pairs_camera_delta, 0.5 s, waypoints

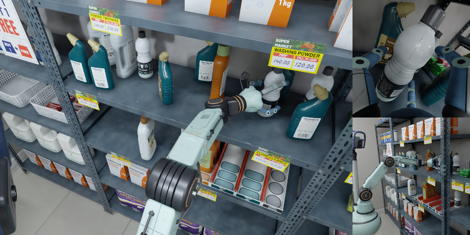R 360 -96 930, 90 -30 32, 44 62 -65, 111, tips 0 -64 147, 55 32 146, -55 32 147. Base. Camera 1071, 0 -72 -69

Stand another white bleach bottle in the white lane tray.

position x=+0 y=+0 z=+0 grip=-48 thumb thumb_x=+0 thumb_y=+48 thumb_z=-6 index index_x=-24 index_y=-14 index_z=-1 middle middle_x=+26 middle_y=-17 middle_z=-1 | base forward=+0 left=+0 turn_left=+0.0
